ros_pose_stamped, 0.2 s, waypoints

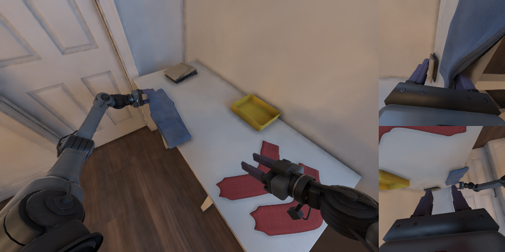R 476 -4 172, 25 78 -57, -95 30 0, 46. L 577 668 45, 94 -30 -19, -18 5 -98, 62. Base. Head 40 52. Camera 218 48 578, 47 40 -79, 64 -77 0
right_pose: {position: {x: 0.4759, y: -0.0042, z: 0.1722}, orientation: {x: -0.525, y: 0.715, z: 0.274, w: 0.373}}
right_gripper: {position: 0.0462}
left_pose: {position: {x: 0.5768, y: 0.6685, z: 0.0453}, orientation: {x: -0.457, y: 0.622, z: -0.513, w: 0.375}}
left_gripper: {position: 0.0618}
base: {forward: 0.0000, left: 0.0000, turn_left: 0.000}
head: {pan: 0.699, tilt: 0.907}

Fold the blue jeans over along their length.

right_pose: {position: {x: 0.4759, y: -0.0044, z: 0.1730}, orientation: {x: -0.527, y: 0.717, z: 0.270, w: 0.366}}
left_pose: {position: {x: 0.5846, y: 0.6763, z: 0.0453}, orientation: {x: -0.458, y: 0.619, z: -0.515, w: 0.377}}
left_gripper: {position: 0.0617}
base: {forward: 0.0002, left: -0.0001, turn_left: 0.000}
head: {pan: 0.682, tilt: 0.909}
